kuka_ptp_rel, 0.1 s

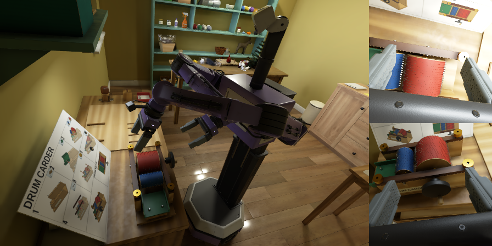R joints 115 3 79 120 8 132 75, 427 44 207, 86 -14 -49, -16 -99 0, 94. L joints 120 12 67 74 80 78 28, 635 9 229, 45 -8 -89, -17 -99 0, 94. Torso joints 764. Base. Camera 773 525 698, -45 -68 -58, -87 47 13

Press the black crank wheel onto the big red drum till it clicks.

END
